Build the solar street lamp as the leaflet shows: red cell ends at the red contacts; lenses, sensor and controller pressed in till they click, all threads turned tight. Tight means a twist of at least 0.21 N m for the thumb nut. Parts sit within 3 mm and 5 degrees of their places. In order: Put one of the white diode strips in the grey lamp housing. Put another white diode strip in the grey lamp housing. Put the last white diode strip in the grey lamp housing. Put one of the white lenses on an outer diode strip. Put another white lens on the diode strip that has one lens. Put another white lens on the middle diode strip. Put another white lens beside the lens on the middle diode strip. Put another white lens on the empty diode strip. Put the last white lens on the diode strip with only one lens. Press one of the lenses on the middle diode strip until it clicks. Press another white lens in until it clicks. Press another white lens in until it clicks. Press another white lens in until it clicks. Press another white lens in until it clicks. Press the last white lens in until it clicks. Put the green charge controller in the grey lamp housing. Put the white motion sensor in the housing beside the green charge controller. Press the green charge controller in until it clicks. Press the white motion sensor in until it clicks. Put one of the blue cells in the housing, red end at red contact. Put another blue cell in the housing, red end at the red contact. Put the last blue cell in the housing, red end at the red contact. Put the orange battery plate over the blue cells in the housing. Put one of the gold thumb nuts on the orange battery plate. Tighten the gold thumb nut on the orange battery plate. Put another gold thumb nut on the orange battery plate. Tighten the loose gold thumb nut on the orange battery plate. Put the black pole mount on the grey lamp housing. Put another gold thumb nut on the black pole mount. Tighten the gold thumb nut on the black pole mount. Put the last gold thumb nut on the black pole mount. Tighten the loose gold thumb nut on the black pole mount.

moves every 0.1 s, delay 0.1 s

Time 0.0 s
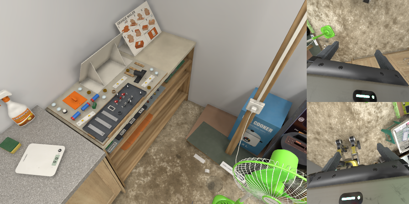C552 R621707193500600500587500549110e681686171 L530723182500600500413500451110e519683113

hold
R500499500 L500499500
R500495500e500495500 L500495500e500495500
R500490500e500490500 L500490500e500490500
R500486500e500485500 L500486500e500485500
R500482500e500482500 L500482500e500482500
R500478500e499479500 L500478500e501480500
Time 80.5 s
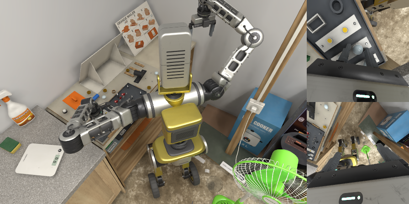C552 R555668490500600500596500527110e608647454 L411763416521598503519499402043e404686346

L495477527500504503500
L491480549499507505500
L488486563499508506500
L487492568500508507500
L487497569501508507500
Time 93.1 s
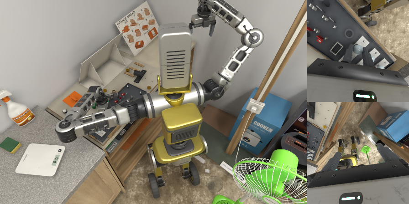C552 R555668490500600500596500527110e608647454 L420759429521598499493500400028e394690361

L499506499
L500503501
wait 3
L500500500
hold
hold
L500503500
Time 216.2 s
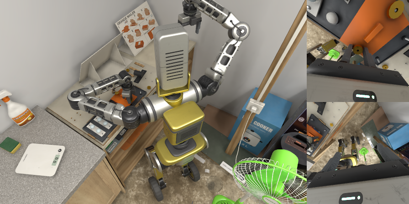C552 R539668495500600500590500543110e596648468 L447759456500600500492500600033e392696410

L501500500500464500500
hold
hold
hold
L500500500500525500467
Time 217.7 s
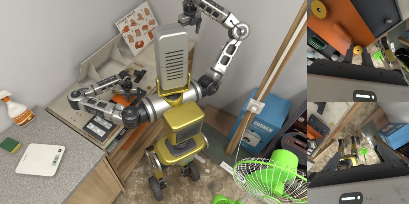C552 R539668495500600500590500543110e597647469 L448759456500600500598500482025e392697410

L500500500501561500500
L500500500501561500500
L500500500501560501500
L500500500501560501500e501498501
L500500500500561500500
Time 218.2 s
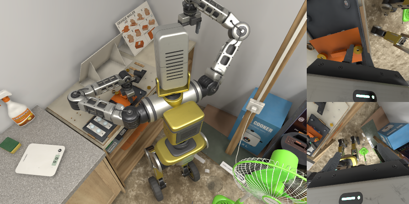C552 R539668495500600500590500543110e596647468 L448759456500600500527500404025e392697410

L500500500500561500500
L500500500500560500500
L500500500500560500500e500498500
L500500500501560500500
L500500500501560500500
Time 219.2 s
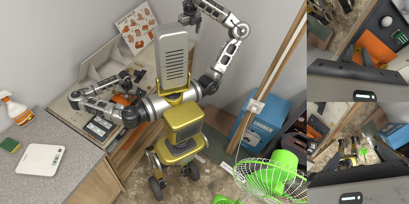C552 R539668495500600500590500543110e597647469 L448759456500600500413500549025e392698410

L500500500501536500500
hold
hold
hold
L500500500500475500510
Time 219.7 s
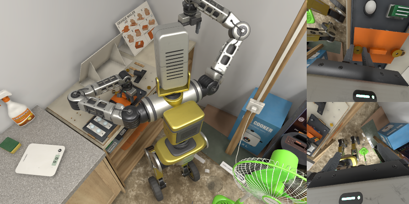C552 R539668495500600500590500543110e597647469 L448759456501600500425500566025e392697410

L500500500500450500508
L500500500500441500500e500498500
L500500500500440500500
L500500500500440500500
L500500500500440500500e500498500
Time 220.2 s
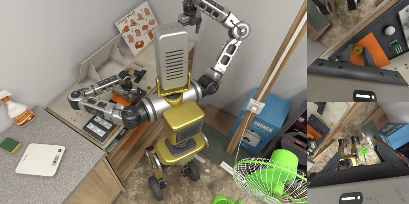C552 R539668495500600500590500543110e597647469 L448759456500600501405500470033e392698410

L500500500500440500500
L500499500500439499500
L500500500500439499500
L500500500500440500500e500497500
L500500500500440500500
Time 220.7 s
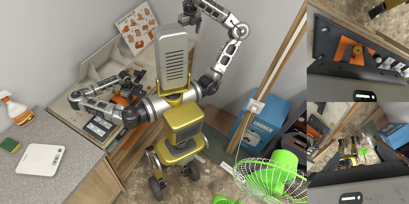C552 R539668495500600500590500543110e596648468 L448759456500600500486500401033e392697410

L500500500500440500500
L500500500500440499500
L500500500500440500500e500497500
L500500500500439500500
L500500500500440500500
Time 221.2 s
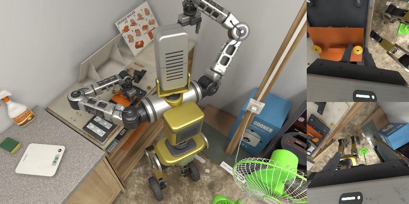C552 R539668495500600500590500543110e596648468 L448759456500600500589500454033e392696410

L500500500500440499500
L500500500500440500500
L500500500500440500500e501497501
L500500500500440500500
L500500500500439500500
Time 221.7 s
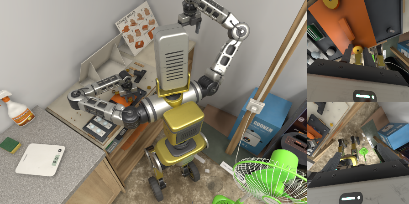C552 R539668495500600500590500543110e596648468 L448759456500600501586500551033e392696410

L500500500500439500500
L500500500500440500500
L500500500500440499500e501497500
L500500500500440499500
L500500500500444500500
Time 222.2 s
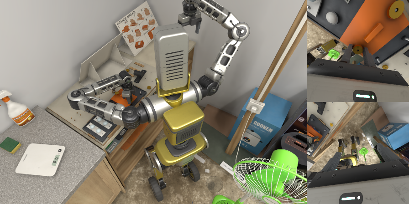C552 R539668495500600500590500543110e596648468 L448759456500600501492499600033e392696410

L500500500500465500500
L500500500500487500500
hold
hold
L501500500500525500467
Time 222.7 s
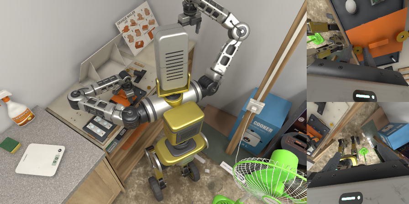C552 R539668495500600500590500543110e596648468 L447759456500600501461499592033e392696410

L501500500500550500500
L500500500500560500500e500498500
L500500500500560500500
L500500500500560501500
L500500500500560501500
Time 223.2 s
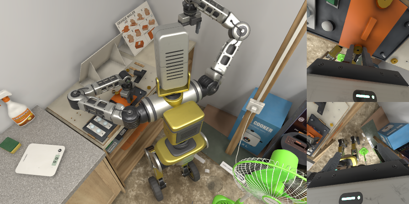C552 R539668495500600500590500543110e597647469 L448759456500600500567500574025e392696410

L500500500500561500500e499499499
L500500500500561500500
L500500500500560500500
L500500500500560500500
L500500500501560500500e500500499
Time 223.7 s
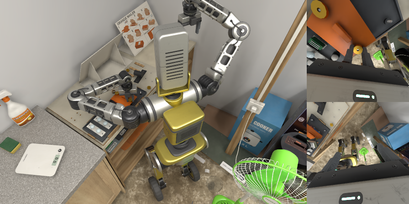C552 R539668495500600500590500543110e597647469 L448759456500600500598500482025e392697410

L500500500501560500500
L500500500500561500500
L500500500500561501500e500500501
L500500500501560501500
L501500500501560500500e501497500
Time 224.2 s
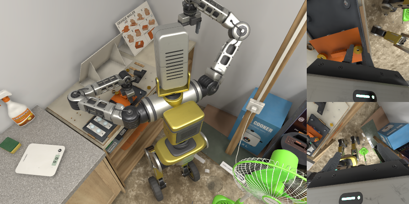C552 R539668495500600500590500543110e597647469 L447759456500600500527500404025e392697410

L501500500500560500500
L501500500500561500500
L501500500500561500500
L500500500500560500500e500499500
L500500500500560500500
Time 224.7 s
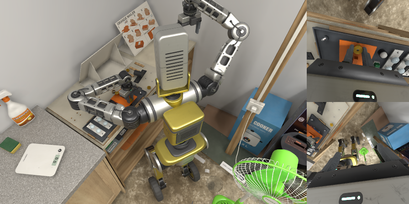C552 R539668495500600500590500543110e596648468 L448759456500600500425500434025e392697410

L500500499500560500500
L500500499501560500500
L500500499501561500500e500500499
L500500499500561501500
L500500499500556501500
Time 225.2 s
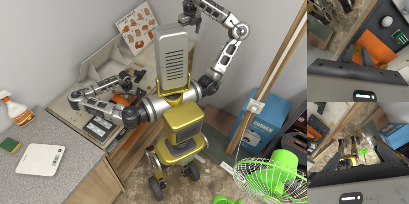C552 R539668495500600500590500543110e597647468 L448759456500600501408500540025e392697410

L500500499500535501500
L500500500500513501500
hold
hold
L500500499500475500510e500495499
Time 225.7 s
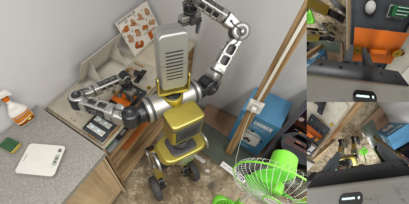C552 R539668495500600500590500543110e597647469 L448759456500600500425500566025e392698410

L500500499500450500508
L500500500500441500500
L500500501500440500500
L499500501500439500500
L500500500500440500500e500497500
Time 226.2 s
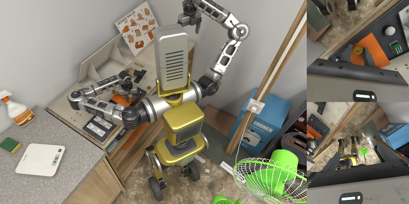C552 R539668495500600500590500543110e596648468 L448759456500600500409500459033e392698410

L500500500500440500500
L500500500500440500500
L500500500500440499500
L500500500500439500500
L500500500500439500500e500497500
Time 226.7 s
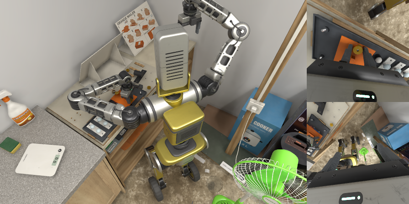C552 R539668495500600500590500543110e596648468 L448759456500600500486500401033e392697410

L500500500500440500500
L500500500500440500500
L500500500500440500500
L500500500500440500500
L500500500500440500500e500497500
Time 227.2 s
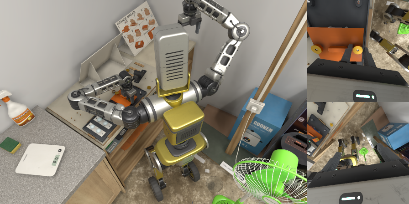C552 R539668495500600500590500543110e596648468 L448759456500600500583500444033e392697410

L500500500500440500500
L500500500500440500500
L500500500500439500500
L500500500500439500500e500498500
L500500500500440500500
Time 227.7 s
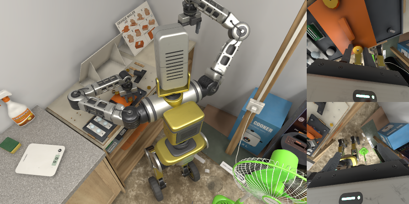C552 R539668495500600500590500543110e596648468 L448759456500600500586500551033e392697410

L500500500500440500500
L500500500500440500500
L500500500500444500500e500498500
L500500500500465500500
L500500500500487500500
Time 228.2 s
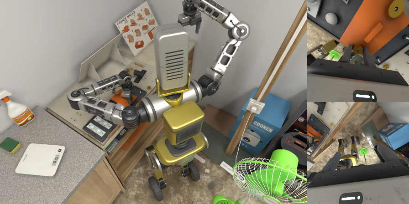C552 R539668495500600500590500543110e597647469 L448759456500600500505500600033e392696410

hold
hold
L500500500500524500467
L500500500500549500500
L500500500500558500500
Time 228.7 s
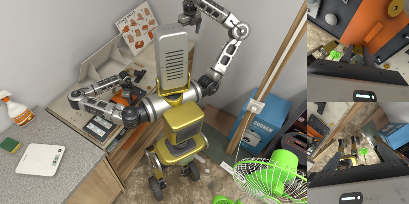C552 R539668495500600500590500543110e597647469 L448759456500600500539500592027e392697410

L500500500500558500500e500498500
L500500500500559500500
L500500500500559500500
L500500500501558500500
L500500500501558500500e500499499
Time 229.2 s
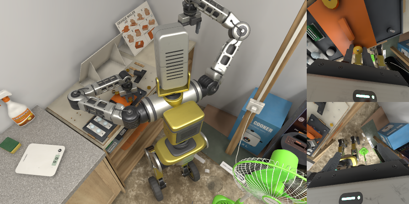C552 R539668495500600500590500543110e597647469 L448759456500600500600500498027e392697410

L500500500500559500500
L500500500500559501500
L500500500500559501500
L500500500500558500500e500498500
L500499500500558500500
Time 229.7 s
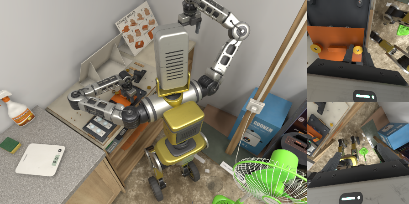C552 R539668495500600500590500543110e597647469 L448759456500600500554500416027e392697410

L500499500501555500500
L500499500501535500500
hold
L500499500500504500500
L500499500500502500500
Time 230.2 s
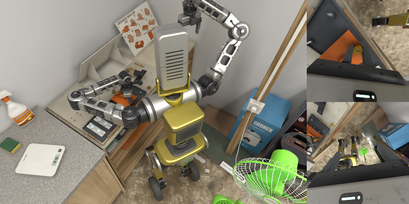C552 R539668495500600500590500543110e597647468 L448759456500600500505500400027e392697410

hold
L500499500500501500525
hold
hold
hold
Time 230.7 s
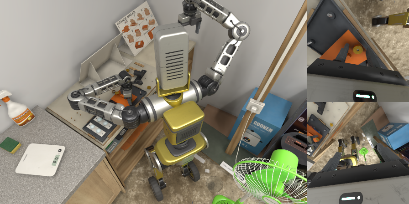C552 R539668495500600500590500543110e597647469 L448759456500600500504500400052e392697410

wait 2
L500498500
L501490502500497500500
L502482507500491500500
L504479520500478500500
L505480532500466500500e513485522
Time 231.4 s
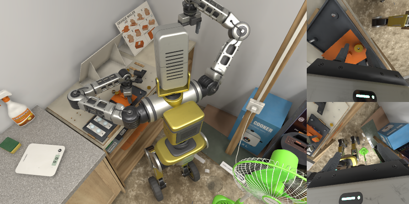C552 R539668495500600500590500543110e597647469 L448754458500600500514500401052e393694413

L507485538500459500500
L507490540500457500500
L507493540500456500500
L507494540500456500500
L508496540500456500500
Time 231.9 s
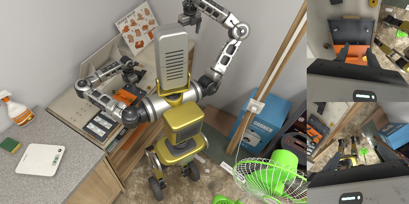C552 R539668495500600500590500543110e597647468 L451747479500600500580500440052e402690428

L508498540501456500500
L507499540501456500500
L507500540501456500500
L507501540500456500500
L507502540500456500500
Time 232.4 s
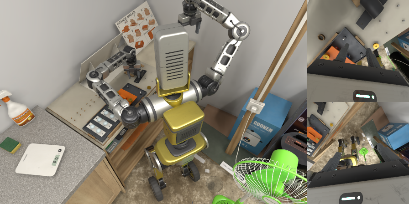C552 R539668495500600500590500543110e597647468 L454746501500600500598500518052e416690442

L507504540501456500500
L507506539501457500500
L507509536500460500500
L506511532500465501500
L503513522501477501500
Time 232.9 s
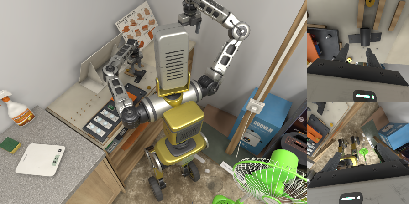C552 R539668495500600500590500543110e597647468 L457749522501600500557500582052e437694454

L501514511501489500500
L499511504501496500500
L500507501
L500503500
L500502500500500500500
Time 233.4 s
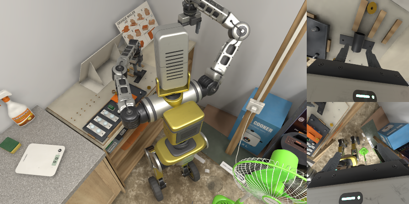C552 R539668495500600500590500543110e597647468 L458754526500600501543499590052e441697455

hold
hold
hold
L501507500
L501515499499500500500
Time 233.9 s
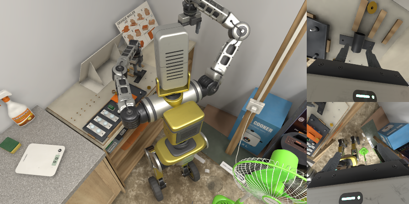C552 R539668495500600500590500543110e597647469 L458756526500600501543499591052e441698455

L501523499
L501527500
L500524500
L500516500
L500508500
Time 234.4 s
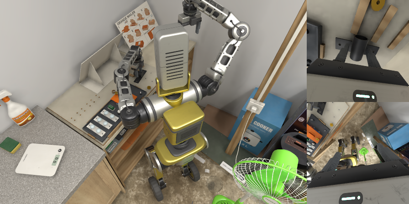C552 R539668495500600500590500543110e597647469 L458768526500600500542500591052e443704456

hold
hold
hold
L500500500500500500460
L500500500500500500460
L500500500500500500460
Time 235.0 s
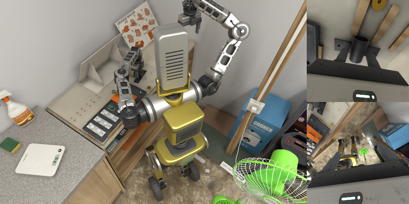C552 R539668495500600500590500543110e597647468 L458768526500600500542500591040e443704456

L500500500500500500490
L500500500500500500490
L500500500500500500490
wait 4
L500489500500501500500
L499477497500504500500
L497467488500517500500
L495465477500531500500
